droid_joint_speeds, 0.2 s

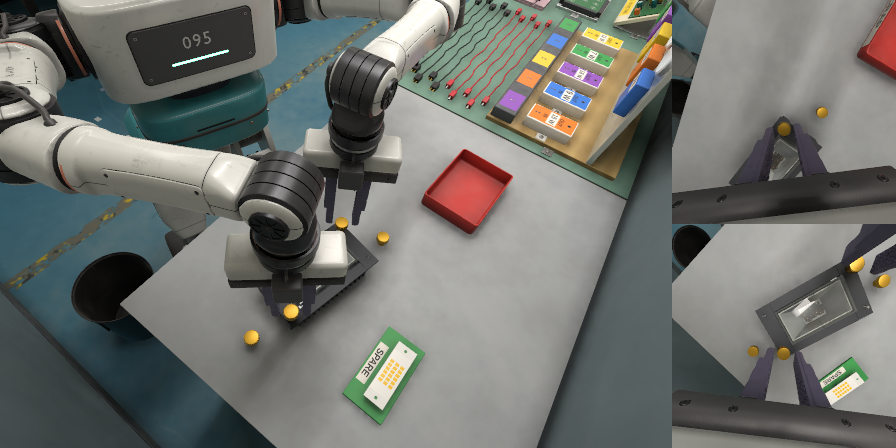R joints 106 5 -96 48 -75 97 -109, 580 -60 93, 0 0 -100, 47 88 0, 32. L joints 107 23 -92 85 -74 96 -152, 483 89 93, 0 0 -100, 58 82 0, 32. Torso joints 201. Base. Camera 763 -142 613, -43 34 -84, 53 85 7

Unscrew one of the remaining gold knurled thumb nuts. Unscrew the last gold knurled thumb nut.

[0.00, 0.00, 0.00, 0.00, 0.00, 0.00, 0.00, 0.75, 0.00, -0.01, 0.00, -0.02, 0.01, 0.01, -0.05, 0.75, 0.000, 0.000, 0.000, 0.00]
